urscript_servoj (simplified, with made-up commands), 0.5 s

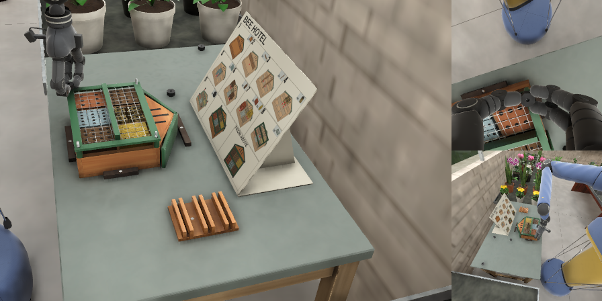R joints 81 51 -114 133 -70 -25 108, 468 -248 89, 1 1 -100, 50 87 1, 13, tips 0 -20 158, 15 15 159, -15 16 160. Torso joints 907. Base. Camera 281 -1409 754, 40 69 -60, 89 -45 7
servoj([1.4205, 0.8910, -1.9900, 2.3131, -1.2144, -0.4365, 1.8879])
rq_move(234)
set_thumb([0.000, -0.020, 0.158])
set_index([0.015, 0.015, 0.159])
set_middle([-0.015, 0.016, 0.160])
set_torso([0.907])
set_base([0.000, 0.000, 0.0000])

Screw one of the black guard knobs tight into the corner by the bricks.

servoj([1.4030, 0.8946, -1.9627, 2.3134, -1.2337, -0.4320, 2.8468])
rq_move(255)
set_thumb([0.000, -0.013, 0.155])
set_index([0.015, 0.010, 0.157])
set_middle([-0.015, 0.010, 0.157])
set_base([0.000, 0.000, 0.0002])
